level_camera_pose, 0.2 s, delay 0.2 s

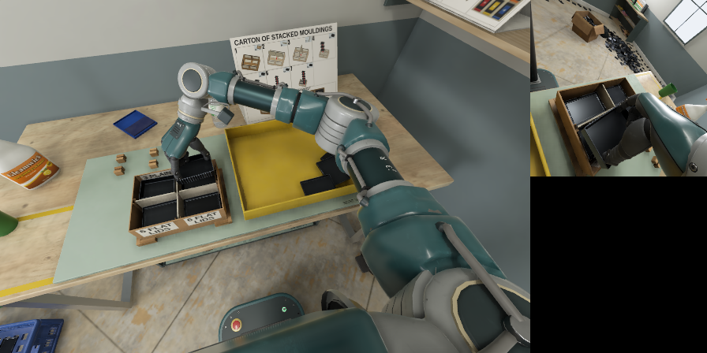R -201 448 338, 0 100 0, -68 0 -74, 55, tips 15 -4 125, 22 90 127, 6 43 74, -10 40 66, -22 39 60. Base. Camera 579, 0 83 56, 100 0 0
R450612334500600500432500426055t500500500i500500500m500500500r500500500l500500500 B500500500

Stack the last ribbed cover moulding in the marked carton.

R448616334501600496428498431077t500485495i501513498l501500501
